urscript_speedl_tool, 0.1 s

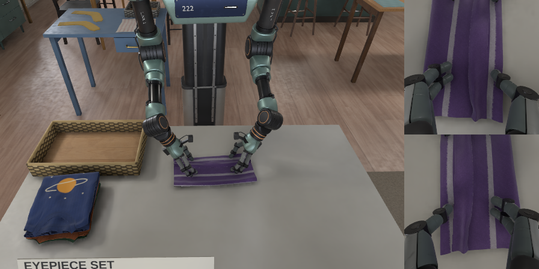R -41 852 786, 53 85 -3, 9 -9 -99, 67, tips 0 -43 146, 12 41 147, -12 41 147. L 128 852 802, -52 85 -12, -9 8 99, 68, tips 0 43 146, 12 -42 147, -12 -41 147. Base. Camera 872, 0 66 75, 100 0 0

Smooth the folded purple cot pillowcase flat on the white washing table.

speedl(in_tool([0.000, 0.000, 0.000, 0.00, 0.00, 0.00]), a=5) # right
rq_move(118) # right
set_thumb([0.000, 0.000, 0.000]) # right
set_index([0.000, 0.000, 0.000]) # right
set_middle([0.000, 0.000, 0.000]) # right
speedl(in_tool([0.000, 0.000, 0.000, 0.00, 0.00, 0.00]), a=5) # left
rq_move(119) # left
set_thumb([0.000, 0.000, 0.000]) # left
set_index([0.000, 0.000, 0.000]) # left
set_middle([0.000, 0.000, 0.000]) # left
set_base([0.000, 0.000, 0.00])
